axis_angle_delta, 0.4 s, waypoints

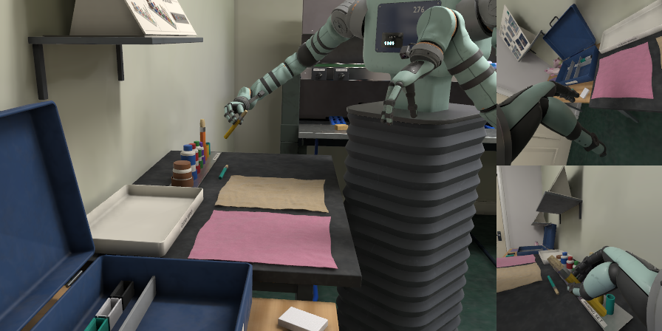R 224 -539 129, 35 75 -57, 92 -15 37, 9, tips 13 28 104, 18 49 105, 4 49 105. L 382 202 259, 0 0 -100, -100 0 0, 81, tips 13 10 103, 18 -89 104, 3 -90 105. Base. Camera 1230 736 413, -62 -74 -26, -77 64 0

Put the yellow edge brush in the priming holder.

right position: 2.6 -1.1 1.0; rotation: 0.79 -0.05 -0.61 17.0; gripper: 0.0; thumb: 0.1 1.3 -0.5; index: -0.1 -0.7 -0.2; middle: 0.0 -0.6 -0.2
left position: 0.0 0.0 0.0; rotation: -0.98 -0.19 0.04 0.1
base: 0.0 0.0 0.0
